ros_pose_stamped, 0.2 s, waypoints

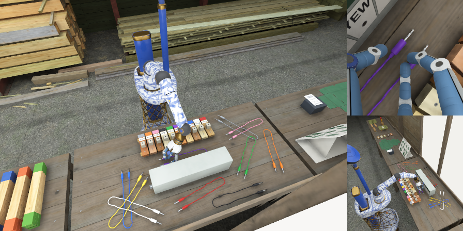R 688 -63 44, 14 -48 -87, -98 -21 -4, 26, tips 0 -39 147, 10 6 147, -10 6 147. Base. Camera 1195 -158 1092, -61 17 -77, 31 95 -3
pose: {position: {x: 0.6878, y: -0.0630, z: 0.0444}, orientation: {x: 0.748, y: -0.610, z: 0.215, w: 0.146}}
gripper: {position: 0.0260}
thumb: {thumb_x: 0.0000, thumb_y: -0.0393, thumb_z: 0.1469}
index: {index_x: 0.0100, index_y: 0.0061, index_z: 0.1469}
middle: {middle_x: -0.0102, middle_y: 0.0062, middle_z: 0.1469}
base: {forward: 0.0000, left: 0.0000, turn_left: 0.000}

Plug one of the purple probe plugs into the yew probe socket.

pose: {position: {x: 0.6900, y: -0.0669, z: 0.0361}, orientation: {x: 0.759, y: -0.597, z: 0.217, w: 0.142}}
gripper: {position: 0.0259}
thumb: {thumb_x: 0.0000, thumb_y: -0.0396, thumb_z: 0.1468}
index: {index_x: 0.0097, index_y: 0.0061, index_z: 0.1468}
middle: {middle_x: -0.0100, middle_y: 0.0061, middle_z: 0.1468}
base: {forward: 0.0000, left: 0.0000, turn_left: 0.001}
